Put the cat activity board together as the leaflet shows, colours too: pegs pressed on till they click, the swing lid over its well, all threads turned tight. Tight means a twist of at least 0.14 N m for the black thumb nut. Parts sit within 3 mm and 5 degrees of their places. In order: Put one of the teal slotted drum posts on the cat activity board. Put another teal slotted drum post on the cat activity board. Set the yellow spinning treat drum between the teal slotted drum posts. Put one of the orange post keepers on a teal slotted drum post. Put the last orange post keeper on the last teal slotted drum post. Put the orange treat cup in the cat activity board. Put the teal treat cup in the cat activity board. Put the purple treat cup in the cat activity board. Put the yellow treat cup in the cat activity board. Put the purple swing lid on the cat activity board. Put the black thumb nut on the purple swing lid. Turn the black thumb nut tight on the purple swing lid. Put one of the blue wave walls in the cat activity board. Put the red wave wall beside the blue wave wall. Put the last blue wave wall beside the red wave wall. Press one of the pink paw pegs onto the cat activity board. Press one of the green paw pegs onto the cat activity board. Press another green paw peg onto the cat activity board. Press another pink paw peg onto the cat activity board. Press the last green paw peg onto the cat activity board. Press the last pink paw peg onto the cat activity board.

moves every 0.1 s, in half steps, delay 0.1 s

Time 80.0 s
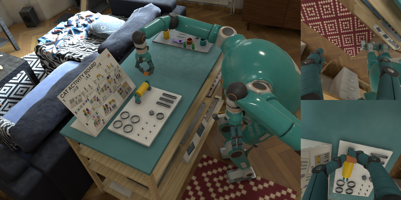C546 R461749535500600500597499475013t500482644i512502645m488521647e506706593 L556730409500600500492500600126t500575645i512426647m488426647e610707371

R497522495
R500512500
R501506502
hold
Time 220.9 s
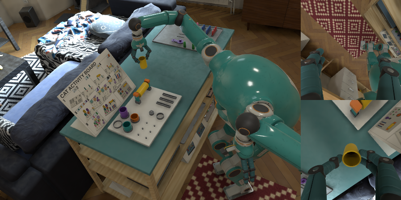C546 R456743563499600500405499469037t500473645i512527646m488527647e519704600 L556730373500600500477500597126t500575645i512426647m488426647e616707345

R499492498
R497484493
R490478476
R483478455
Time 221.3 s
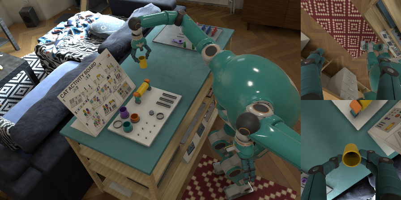C546 R456742563500600500405499469037t500473645i512527646m488527647e518704599 L556730373500600500477500597126t500575645i512426647m488426647e616707345

R473484431
R465492415500498500500
R461498401e425512441
R457500394e429498432
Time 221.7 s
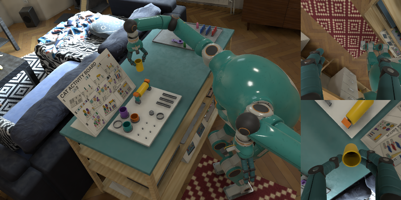C546 R449738546500600499405500468037t500473645i512527646m488527647e501708588 L556730373500600500477500597126t500575645i512426647m488426647e615707345

R457500388e434486423
R457500388e444478421
R458500389499498503500e448480416
R456500390e455478411
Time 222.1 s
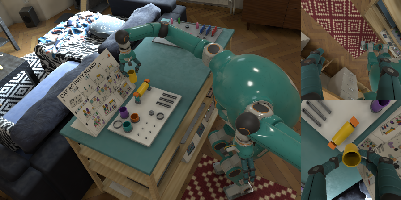C546 R440738523500600500405500468037t500473645i512527646m488527647e488704571 L556730373500600500477500597126t500575645i512426647m488426647e615707345

R456500390e456484401
R458498389e462488394
R458504389e468494389
R458508391499498503500
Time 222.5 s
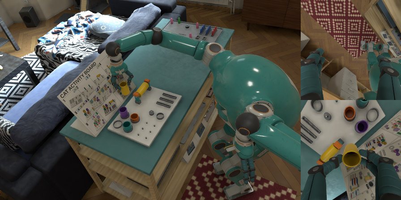C546 R431738499499600500405499468037t500473645i512527646m488527647e480701547 L556730373500600500477500597126t500575645i512426647m488426647e615707345

R457520394
R460530399
R468542416
R476552436
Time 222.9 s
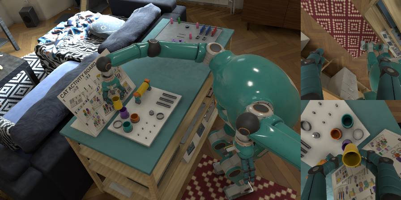C546 R423742479499600499406499467037t500473645i512527646m488527647e477703527 L556730373500600500477500597126t500575645i512426647m488426647e615707345

R483558464498498501500
R489556481
R495542494
R501524497
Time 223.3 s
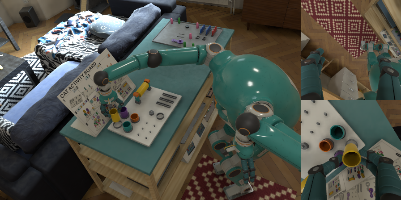C546 R419755469499600499406499466037t500473645i512527646m488527647e477710516 L556730373500600500477500597126t500575645i512426647m488426647e615707345

R500512500
hold
hold
hold
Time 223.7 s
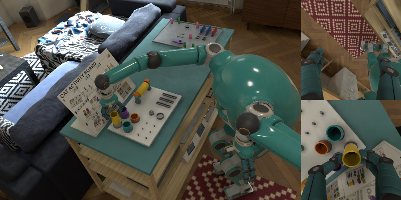C546 R419757469499600499406498466037t500473645i512527646m488527647e477711516 L556730373500600500477500597126t500575645i512426647m488426647e615707345

hold
R500502500
R500508500
R499510498
R499512498
R501512497
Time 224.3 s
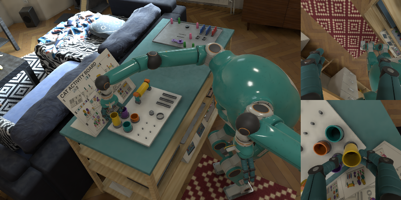C546 R419759469499600499406498466037t500473645i512527646m488527647e477712516 L556730373500600500477500597126t500575645i512426647m488426647e615707345

R502512499
R500510500
R498510501
R500508500
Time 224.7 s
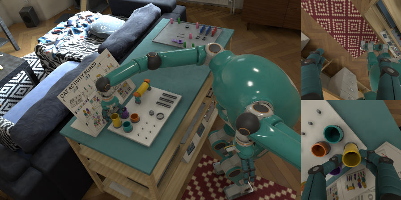C546 R419761469499600499406498466037t500473645i512527646m488527647e476713517 L556730373500600500477500597126t500575645i512426647m488426647e615707345

R500510500
R500508500
hold
hold
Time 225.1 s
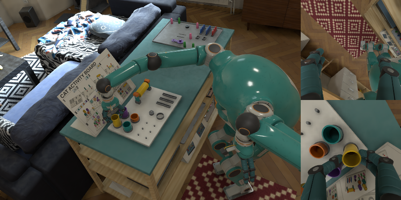C546 R419763469498600499406498466037t500473645i512527646m488527647e476714517 L556730373500600500477500597126t500575645i512426647m488426647e615707345

Rt500509498i500492498m500492498
Rt500503499i500497499m500497499
Rt500499500i500501500m500501500
Rt500498500i500502500m500502500
Rt500497500i500504500m500504500
R500500500t500496500i500504500m500504500
R500492500
R500482500m500502500
R500466500
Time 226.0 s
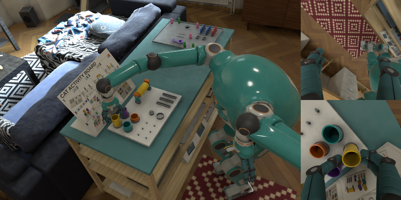C546 R419762469499600499406498466047t500468645i512532646m488531647e476713517 L556730373500600500477500597126t500575645i512426647m488426647e615707345

R501450502500502500500t500499500m500501500e507468488 Le500500500
R503434512500504500500e507456497
R507426523500506500500
R511430546500512500500
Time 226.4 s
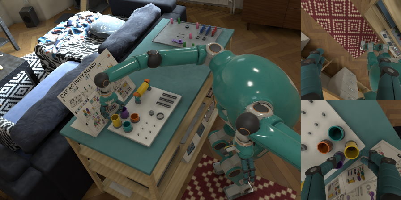C546 R419752469499600499406498467048t500467645i512532646m488532646e477708516 L556730373500600500477500597126t500575645i512426647m488426647e615707345

R515438564500518500500
R520452586502524499500
R525464601502530499500
R527478611499532498500
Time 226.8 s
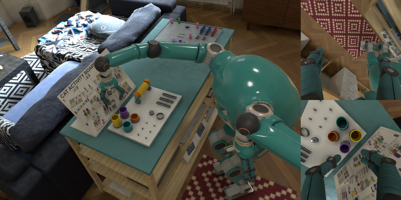C546 R422739483498600499402498480048t500467645i512532646m488532646e478701530 L556730373500600500477500597126t500575645i512426647m488426647e615707345

R526490614499532498500
R526498608501530497500e527498601
R525502597501528497500
R521508579502524499500
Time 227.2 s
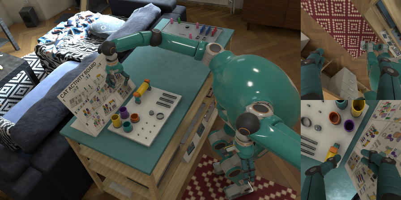C546 R428736506498600499400498503048t500467645i512532646m488532646e482701554 L556730373500600500477500597126t500575645i512426647m488426647e615707345

R514516560502518499500
R508518534
R503516514499504498500
R500510504
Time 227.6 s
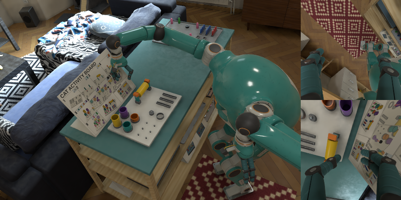C546 R431739520499600500401499516048t500467645i512532646m488532646e486702566 L556730373500600500477500597126t500575645i512426647m488426647e615707345

R500504500
hold
hold
B500500499
B499498493
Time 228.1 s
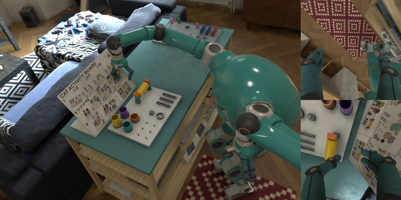C546 R431740520499600500401499517048t500467645i512532646m488532646e487703567 L556730373500600500477500597126t500575645i512426647m488426647e615707345

B498496480
B496494465
B495491451
B494489441
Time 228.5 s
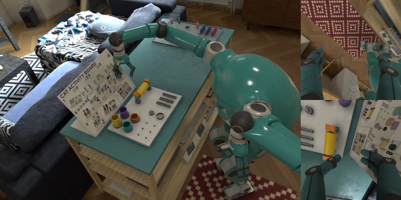C546 R434740531499600500403499523048t500467645i512532646m488532646e492703574 L550730377500600500483500598126t500575645i512426647m488426647e608707345

B493488433
B493488428
B492487426
B492487428
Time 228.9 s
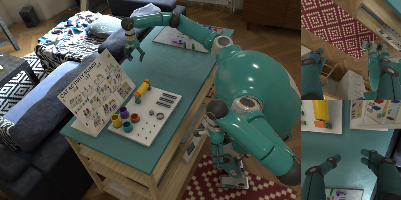C546 R449740566499600500409499541048t500467645i512532646m488532646e514703597 L533730393500600500502500600126t500575645i512426647m488426647e584707350

B493488433
B494490440
B495491450
B497493463
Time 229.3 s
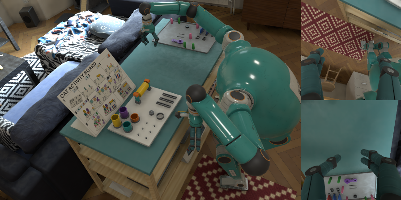C546 R472740599499600500419499559048t500467645i512532646m488532646e542703617 L519730412500600500522500597126t500575645i512426647m488426647e560707360

B498496477
hold
hold
hold
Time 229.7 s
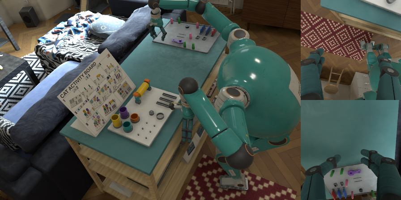C546 R482740611499600500424499565048t500467645i512532646m488532646e554703622 L515730421500600500530500595126t500575645i512426647m488426647e551707366

hold
hold
hold
hold
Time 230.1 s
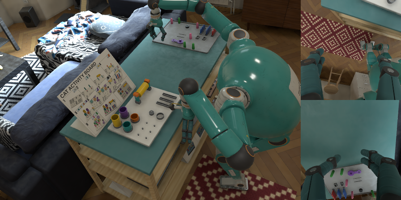C546 R482740610499600500424499565048t500467645i512532646m488532646e553703622 L515730420500600500530500596126t500575645i512426647m488426647e552707365

R503492501
R507486505500502500500
R519482520500508500500
R534482534500514500500
R551488551500520500500
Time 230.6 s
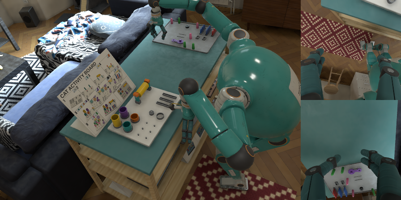C546 R484737612499600500425499567048t500467645i512532646m488532646e555702623 L515730420500600500530500596126t500575645i512426647m488426647e552707365

R565496564500524500500
R573502573500528500500
R580506579499532498500
R580518579499532498500
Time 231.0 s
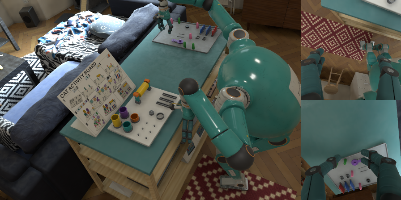C546 R497736625499600501438499578048t500467645i512532646m488532646e568702629 L515730420500600500530500596126t500575645i512426647m488426647e552707365

R577530576500530500500
R568546567502526499500
R558560556501522497500
R542574542499518498500
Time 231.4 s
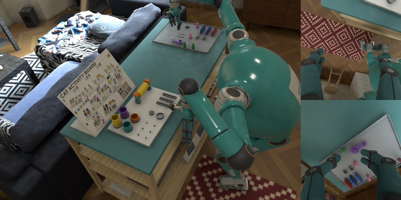C546 R513742641499600501457499590048t500467645i512532646m488532646e586704633 L515730420500600500530500596126t500575645i512426647m488426647e552707365

R530580530500512500500
R518574518500506500500
R509560509500504500500
R504540503
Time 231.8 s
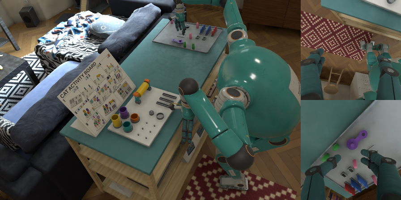C546 R521758648500600501466500594048t500467645i512532646m488532646e594706634 L515730420500600500530500596126t500575645i512426647m488426647e552707365

R501524502
R500512500
hold
hold
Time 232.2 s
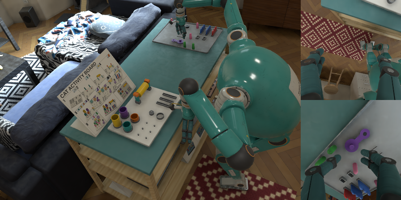C546 R521765648500600501467500594048t500467645i512532646m488532646e595707635 L515730420500600500530500596126t500575645i512426647m488426647e552707365

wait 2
Rt500508500i500492500m500492500
Rt500512500i500488500m500488500
Rm500488500
Rt500502500i500498500m500498500
